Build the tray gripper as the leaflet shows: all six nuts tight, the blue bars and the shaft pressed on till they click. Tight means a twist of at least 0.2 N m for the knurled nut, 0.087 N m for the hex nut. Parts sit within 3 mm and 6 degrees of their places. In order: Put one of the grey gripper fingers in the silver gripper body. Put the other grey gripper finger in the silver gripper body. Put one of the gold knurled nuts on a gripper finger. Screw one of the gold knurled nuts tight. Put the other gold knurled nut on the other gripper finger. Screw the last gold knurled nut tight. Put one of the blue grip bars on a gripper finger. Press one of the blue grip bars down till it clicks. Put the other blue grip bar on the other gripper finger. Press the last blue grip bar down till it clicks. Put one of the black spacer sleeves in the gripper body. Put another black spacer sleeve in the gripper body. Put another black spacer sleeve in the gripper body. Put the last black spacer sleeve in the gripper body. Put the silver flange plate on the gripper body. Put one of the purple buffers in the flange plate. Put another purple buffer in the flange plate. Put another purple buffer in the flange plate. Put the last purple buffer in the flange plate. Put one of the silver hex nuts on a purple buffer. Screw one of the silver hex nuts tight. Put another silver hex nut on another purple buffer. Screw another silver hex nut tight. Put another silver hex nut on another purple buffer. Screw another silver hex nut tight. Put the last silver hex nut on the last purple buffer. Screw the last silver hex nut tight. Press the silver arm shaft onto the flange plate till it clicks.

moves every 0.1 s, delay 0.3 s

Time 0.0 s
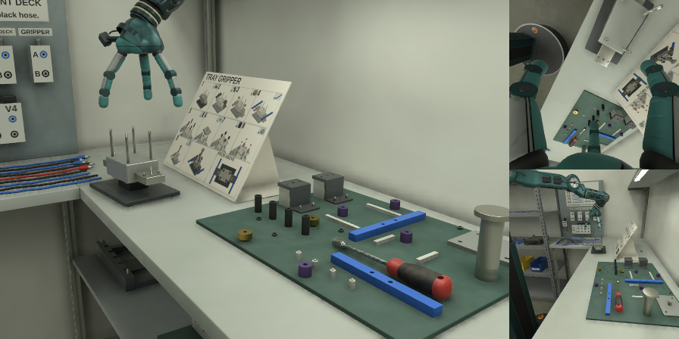C515 R442529511500600500582500557148t500416653i573542653m427542653e439452460

hold
R501500500
R503502500500501500500
R508505500500504499500
R513509499500506499500
R518512498501508499500
R522515498501511498500e512518493
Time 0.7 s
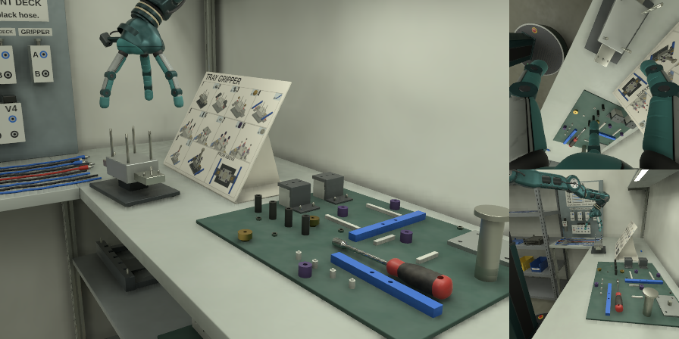C515 R443529511500600500582500557148t500416653i573542653m427542653e439453460

R527517496501513498500e513527490
R530522493501515498500e515534486
R533523490501517497500e516535483
R535524486501519497500e515539481
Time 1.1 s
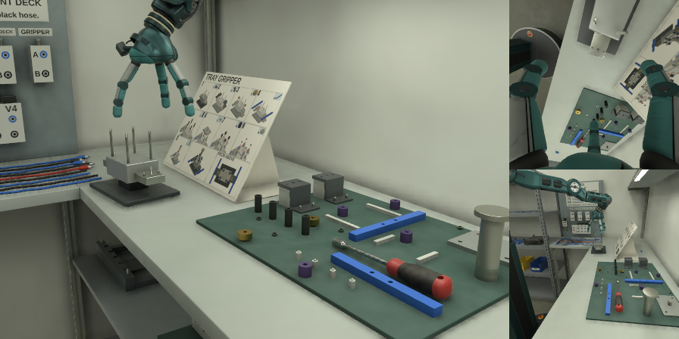C515 R451534510502600500589498545148t500416653i573542653m427542653e443458458

R535525481501520498500
R535526476501521498500
R533525471501522498500
R531524467501523499500
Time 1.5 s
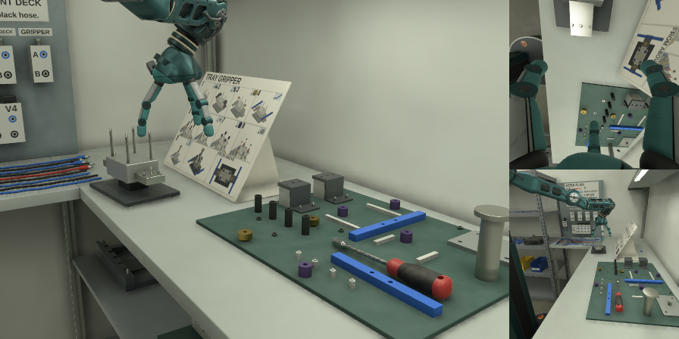C515 R465544505506600500598494521148t500416653i573542653m427542653e449473451

R527523463500524499500
R523521460500524500500
R518519457501523500500
R514516456501522500500
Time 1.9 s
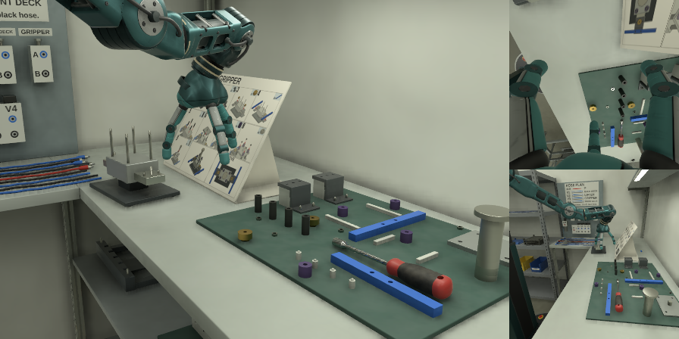C515 R478554492507600499599493489148t500416653i573542653m427542653e454491438

R509513456501522501500
R504510457501521501500
R500508459501520501500
R497506461501518502500
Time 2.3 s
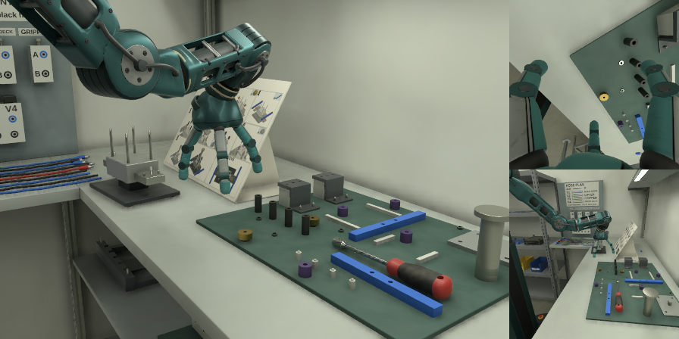C515 R485562474506600498590493457148t500416653i573542653m427542653e453507422

R495504465501516502500
R493502469501515502500
R492501473501513502500
R492500478500511501500
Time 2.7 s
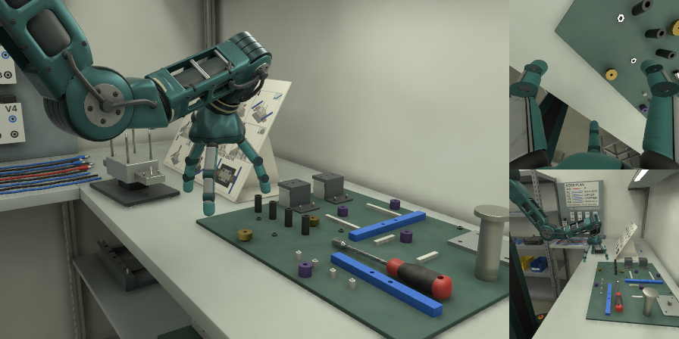C515 R485564458503600499575497434148t500416653i573542653m427542653e447518406

R493499482500508501500
R495499487500506501500
R497499492500504501500
R498500496
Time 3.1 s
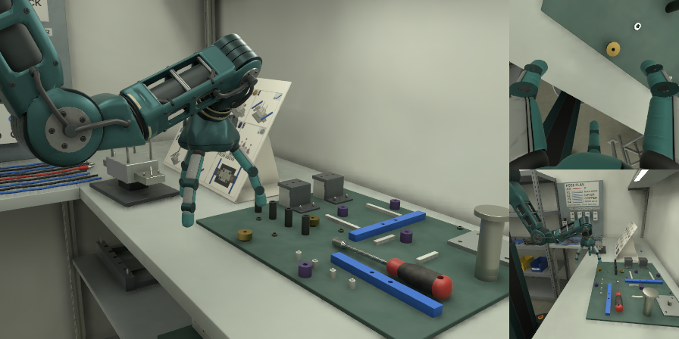C515 R481565447501600500562499421148t500416653i573542653m427542653e440523397

hold
R500500500500500500500
hold
hold
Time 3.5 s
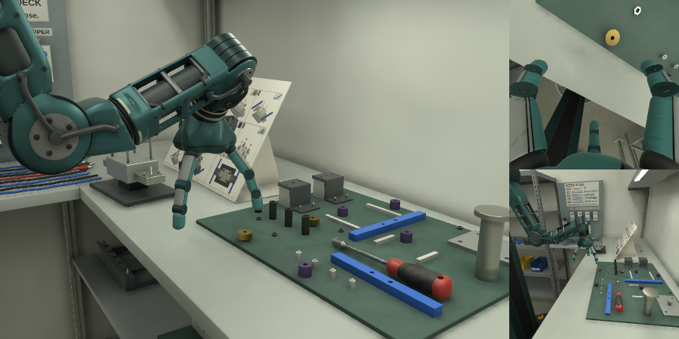C515 R480564444500600500558500418148t500416653i573542653m427542653e438525394

R508501501500503500500t500505500i495497500m505497500
R518501501500507500500t500511500i491495500m509495500
R530502501500511500500t500512500i490494500m510494500
R539502501500515500500t500509500i491495500m509495500
R542502499500517500500t500506500i491495500m509495500
R541502497500517500500t500505500i491495500m509495500
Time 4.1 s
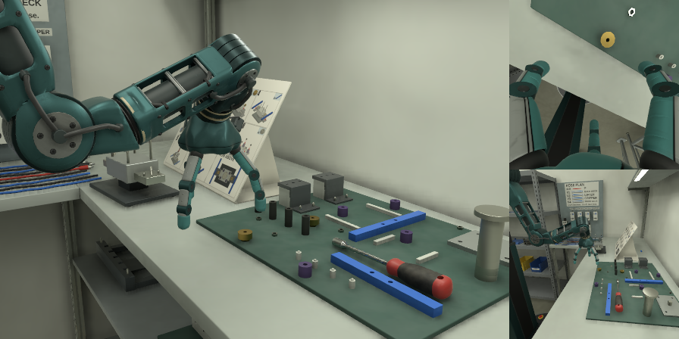C515 R483565444500600500554500416141t500421653i568539653m432539653e440524394

R539502493500518499500t500505500i491495500m509495500
R536502489500518499500t500506500i491495500m509495500
R533503485501518499500t500507500i490494500m510494500
R530503484500517499500t500508500i490494500m510494500
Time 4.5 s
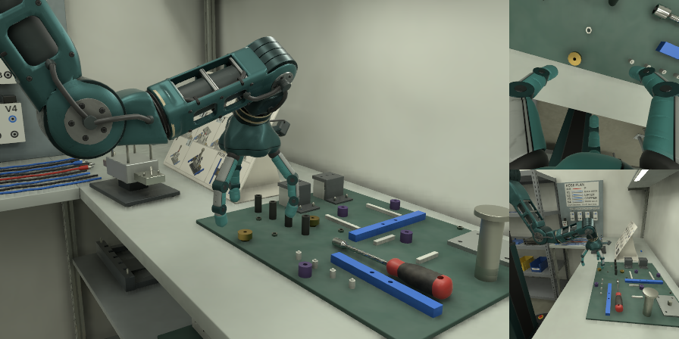C515 R500566444499600500534500406117t500432653i557533653m443533653e449520397

R524502485500514499500t500509500i490494500m510494500
R518501489500511499500t500508500i490494500m510494500
R509501494500506500500t500508500i490494500m510494500
R503500498t500508500i489494500m511494500
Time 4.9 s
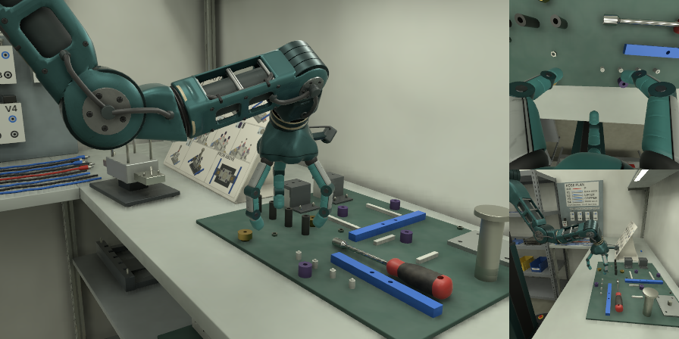C515 R514567438500600500508500400094t500440653i546526653m454526653e455517395

Rt500511500i489494500m511494500
Rt500512500i489494500m511494500
Rt500512500i489493500m511493500
Rt500513500i489494500m511494500
